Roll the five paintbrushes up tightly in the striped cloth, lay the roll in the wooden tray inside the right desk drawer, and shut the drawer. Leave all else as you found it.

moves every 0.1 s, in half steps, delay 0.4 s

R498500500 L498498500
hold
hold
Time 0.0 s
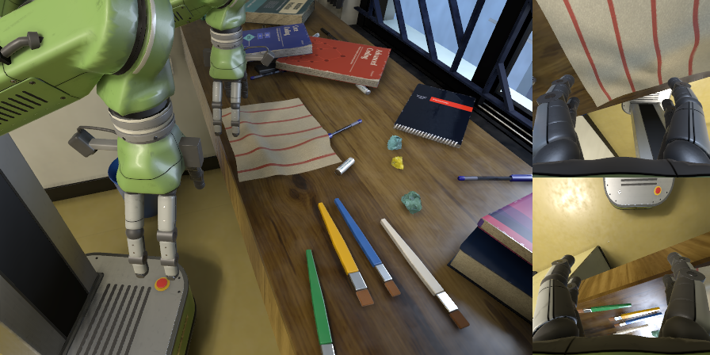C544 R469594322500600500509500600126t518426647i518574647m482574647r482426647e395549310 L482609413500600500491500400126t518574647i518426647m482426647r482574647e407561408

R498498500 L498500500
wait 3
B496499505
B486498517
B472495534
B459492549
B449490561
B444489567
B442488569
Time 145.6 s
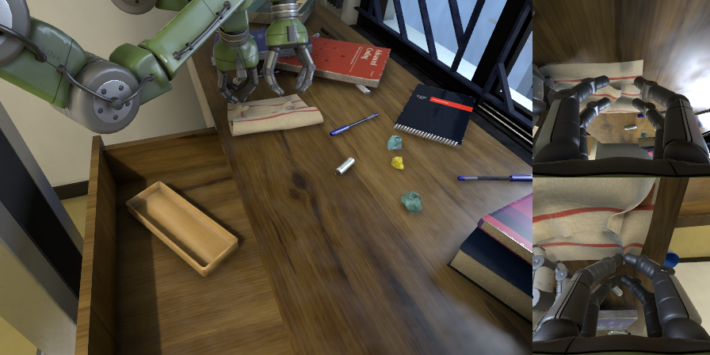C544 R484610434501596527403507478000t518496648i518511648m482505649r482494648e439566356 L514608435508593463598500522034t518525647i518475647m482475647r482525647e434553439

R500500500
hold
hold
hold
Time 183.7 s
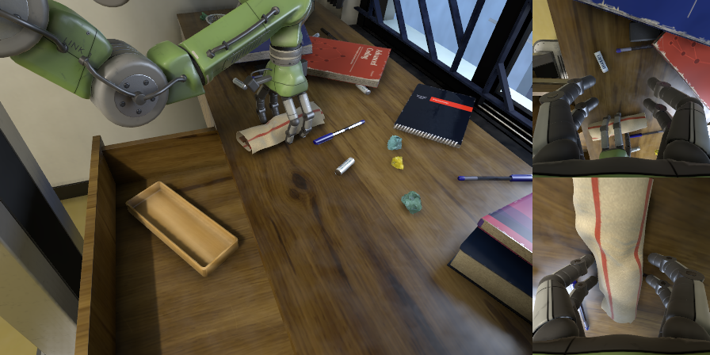C544 R510614406500600500442500581066t518460647i518541647m482542647r482458647e451563357 L497589452500600500596500529072t518544647i518456647m482456647r482544647e425548436

Rt500512500i500488500m500487500r500512500
Rt500503499i500497499m500497499r500504499
Rt500507497i500490497m500490497r500509497
R499490497t500505498i500492498m500493498r500507498
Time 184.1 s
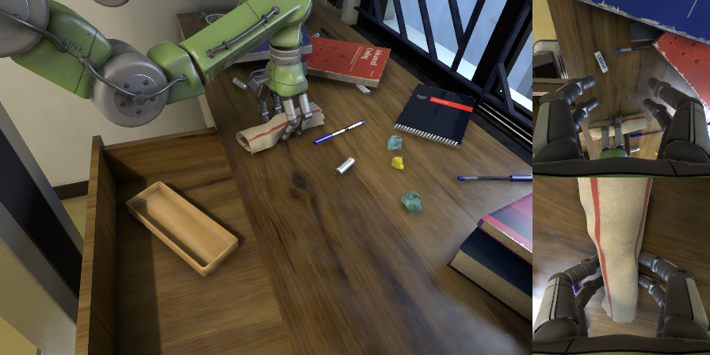C544 R510614406500600500442500581043t518471647i518530647m482531647r482470647e451563357 L497589452500600500596500529072t518544647i518456647m482456647r482544647e425548436

R499468497
R498452499
R500444500
R500444496500506500500m500498500r500502500
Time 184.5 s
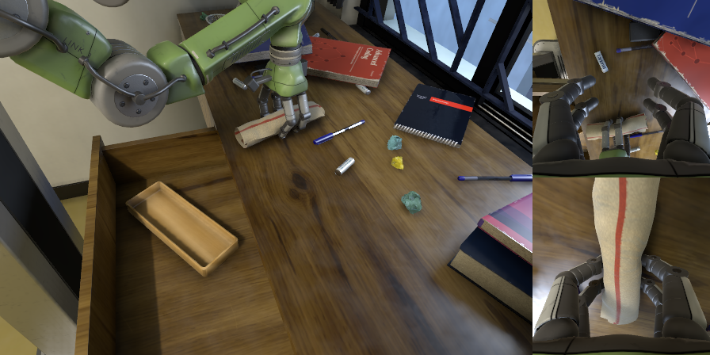C544 R510614406500600500442500581031t518477646i518524646m482523646r482478646e451563357 L497589452500600500596500529072t518544647i518456647m482456647r482544647e425548436

R503446490500518500500t500501500i500498500
R509460482500530500500
R513478478499542502500t500502500m500498499
R513490473499548502500i500498499r500502499
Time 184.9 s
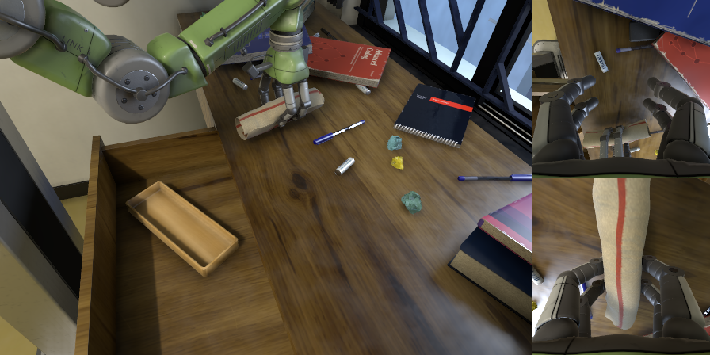C544 R510606406500600500442500581020t518482645i518518646m482518645r482483645e451561358 L497589452500600500596500529072t518544647i518456647m482456647r482544647e425548436

R514494471500550500500t500502500
R514498471500550500500i500497499m500498500r500502500
R516498472500550500500
R515496474500552500500t500502500r500502500
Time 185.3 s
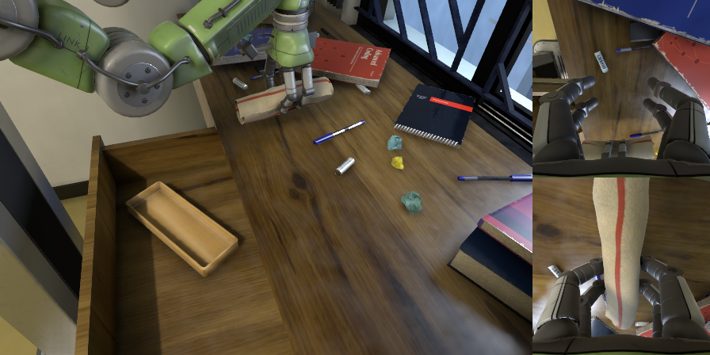C544 R512597402500600500464500593018t518483645i518517646m482516645r482484645e454559357 L497589452500600500596500529072t518544647i518456647m482456647r482544647e425548436

R514496471500552500500m500498500
R514496471500550500500r500503499
R514496471500550500500t500502499i500497499m500497499
R513496473498550499500
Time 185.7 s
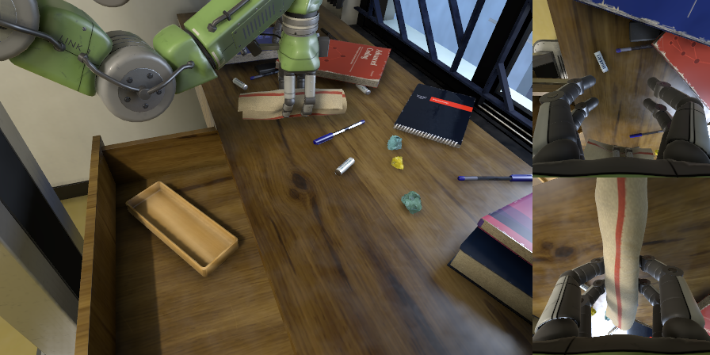C544 R515597397500600500496500600017t518484646i518517645m482516645r482484646e454560356 L497589452500600500596500529072t518544647i518456647m482456647r482544647e425548436

R513496473498550499500
R511496477500544500500
R510496480500534500500t500502500
R506498487500520500500
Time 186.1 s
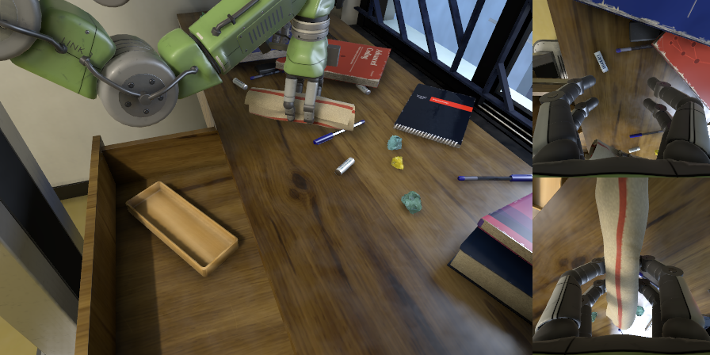C544 R518597391500600501533500594016t518485646i518517645m482516646r482485646e456560354 L497589452500600500596500529072t518544647i518456647m482456647r482544647e425548436

R501498494500508500500
Rr500503499
Ri500496499
hold
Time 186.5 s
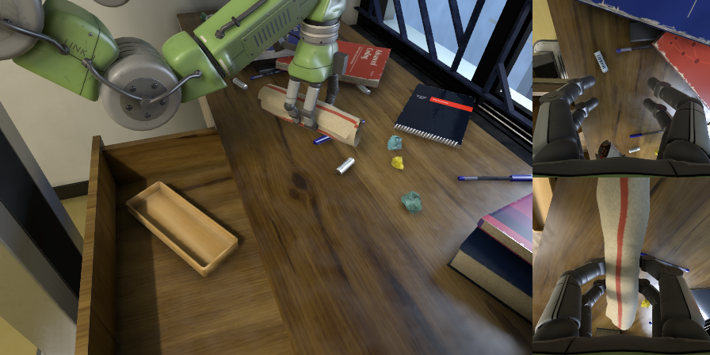C544 R521596386500600500561500579016t518485646i518517645m482516646r482485646e457561353 L497589452500600500596500529072t518544647i518456647m482456647r482544647e425548436

hold
Rm500497499
hold
hold
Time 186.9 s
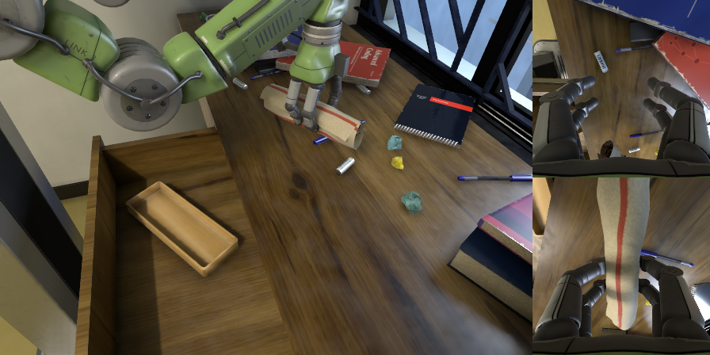C544 R522596385500600500564500577016t518485646i518517645m482515646r482485646e457561352 L497589452500600500596500529072t518544647i518456647m482456647r482544647e425548436

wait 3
B499500500
B497500500
B495500500
B494500500
B493500500
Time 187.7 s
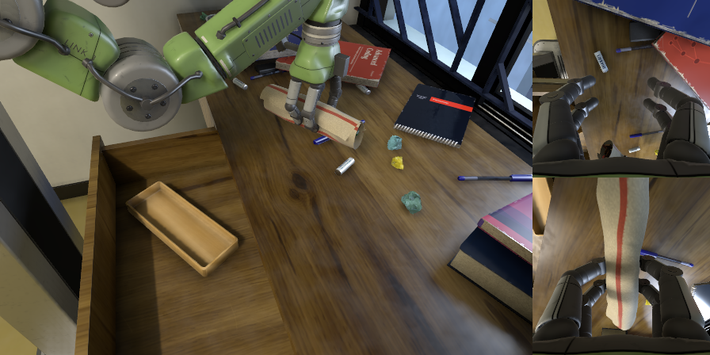C544 R522596385500600500564500577016t518485646i518516646m482515646r482485646e457561352 L497589452500600500596500529072t518544647i518456647m482456647r482544647e425548436

B491500500
B490500500
B490500500
B490500500
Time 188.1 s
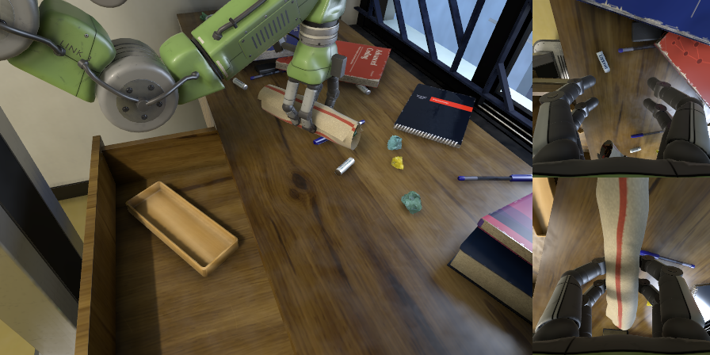C544 R520596385500600500564500577016t518485646i518516646m482515646r482485646e456561352 L496589452500600500596500529072t518544647i518456647m482456647r482544647e423548436

B490501500
B490501500
B490500499
R497498501 B491500499
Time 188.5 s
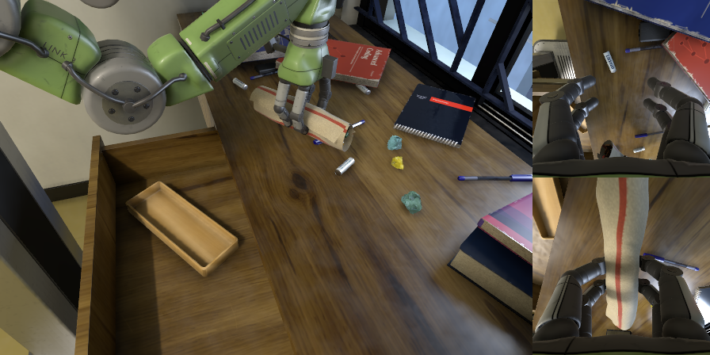C544 R516596383500600500564500577016t518485646i518516646m482515646r482485646e451561350 L491589450500600500596500529072t518544647i518456647m482456647r482544647e418548434

B492500500
B494500500
B495500500
B496500500
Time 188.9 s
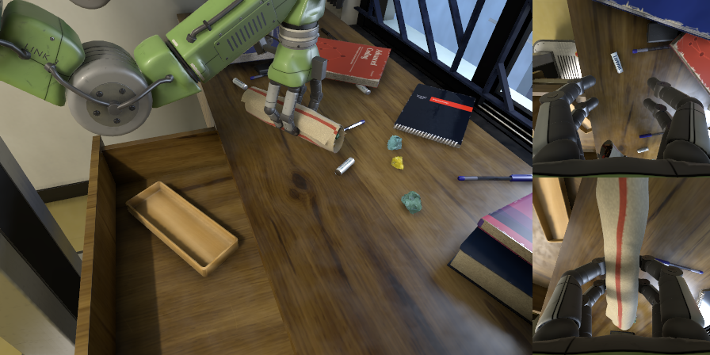C544 R512596382500600500564500577016t518485646i518516646m482515646r482485646e448561349 L488589450500600500596500529072t518544647i518456647m482456647r482544647e415548434

hold
R498498499
B499500500
B497500500
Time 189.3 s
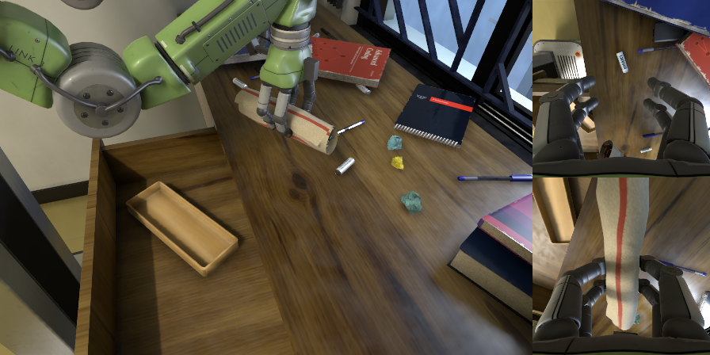C544 R509596381500600500564500577016t518485646i518516646m482515646r482485646e445561349 L485589448500600500596500529072t518544647i518456647m482456647r482544647e412548433

B495500500
B494500500
B493500500
B491500500
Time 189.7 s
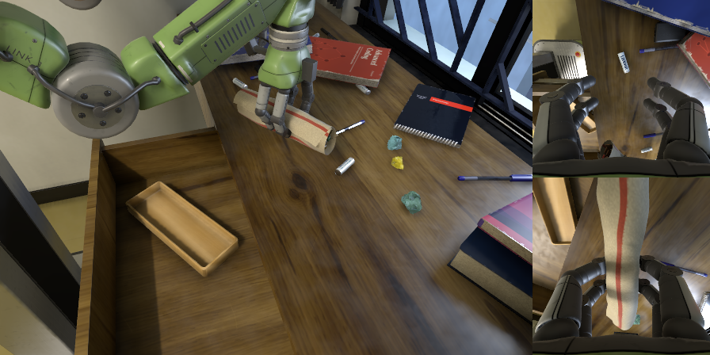C544 R509596381500600500564500577016t518485646i518516646m482515646r482485646e444561348 L484589448500600500596500529072t518544647i518456647m482456647r482544647e412548432

B490501500
B490501500
B490500500
B490500500
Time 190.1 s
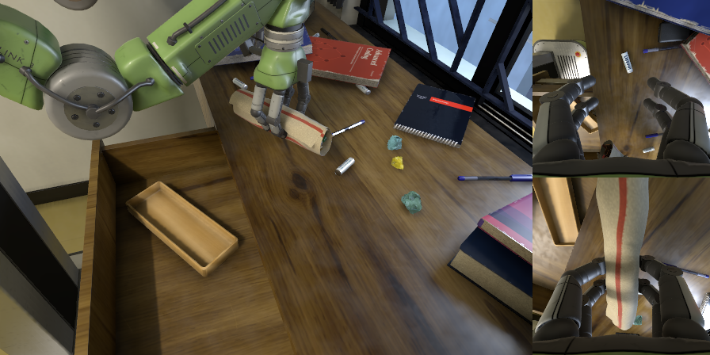C544 R506596381500600500564500577016t518485646i518516646m482515646r482485646e442561348 L482589448500600500596500529072t518544647i518456647m482456647r482544647e409548432

B490500499
B490500499
B490500500
B492500500
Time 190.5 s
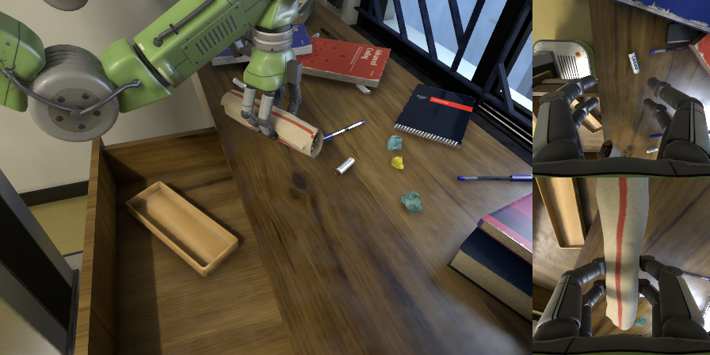C544 R502596380500600500564500577016t518485646i518516646m482515646r482485646e438561347 L478589447500600500596500529072t518544647i518456647m482456647r482544647e405548431

B493500500
B494500500
B495500500
hold
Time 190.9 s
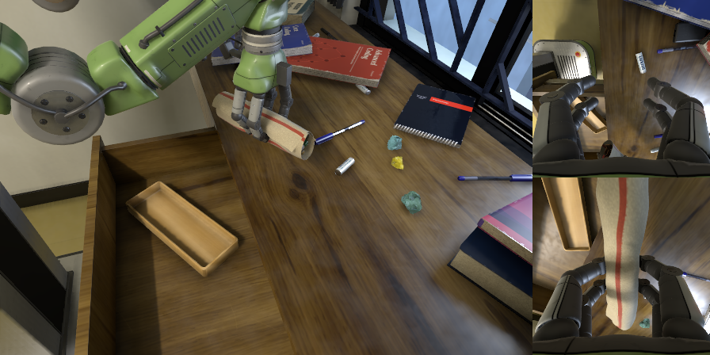C544 R498596378500600500564500577016t518485646i518516646m482515646r482485646e433561345 L473589445500600500596500529072t518544647i518456647m482456647r482544647e401548429

hold
B499500500
B498500500
B496500500
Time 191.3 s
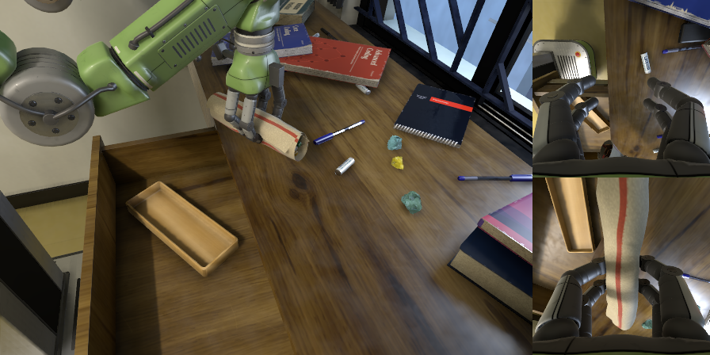C544 R496596377500600500564500577016t518485646i518516646m482515646r482485646e431561345 L471589444500600500596500529072t518544647i518456647m482456647r482544647e399548429

B494500500
B493501500
B492501500
B491500500
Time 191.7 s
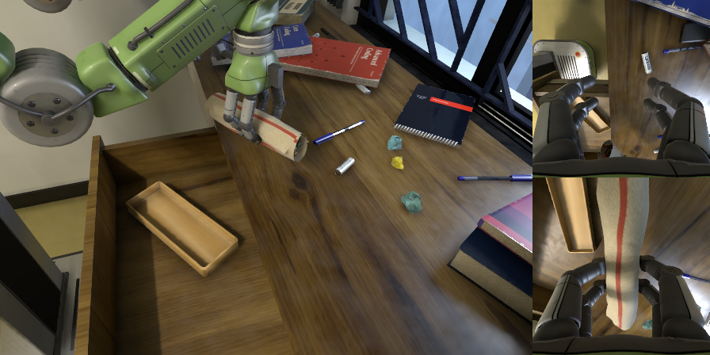C544 R496597377500600500564500577015t518485646i518516646m482515646r482485646e431561344 L471589444500600500596500529072t518544647i518456647m482456647r482544647e398548428

B490500500
B490500500
B490500500
B490500500
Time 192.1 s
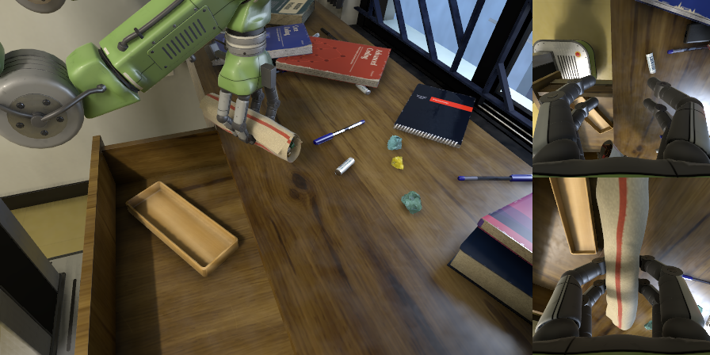C544 R492596376500600500564500577016t518485646i518516646m482515646r482485646e428561344 L468589443500600500596500529072t518544647i518456647m482456647r482544647e396548428

B490500500
B490500500
B491500500
B492500499
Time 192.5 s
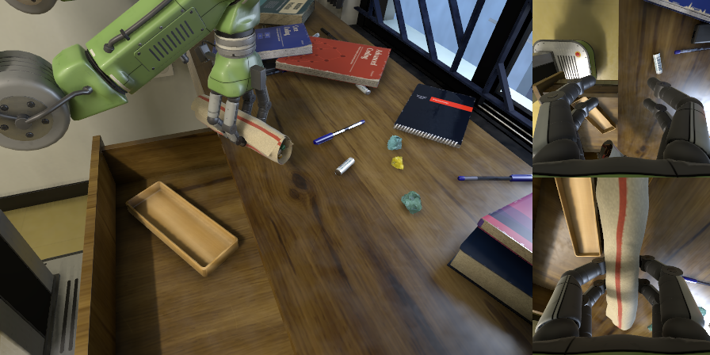C544 R489596375500600500564500577015t518485646i518516646m482515646r482485646e424561342 L464589442500600500596500529072t518544647i518456647m482456647r482544647e392548427

B494500499
B495500500
hold
hold
